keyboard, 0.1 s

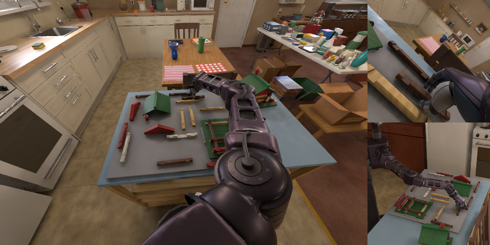R 62 504 668, 0 100 0, -14 0 99, 25, tips 12 21 104, 20 58 106, 6 58 105, -8 34 56, -18 33 50. Base. Head -45 49. Camera 1356, 0 76 65, 100 0 0

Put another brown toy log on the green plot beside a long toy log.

-
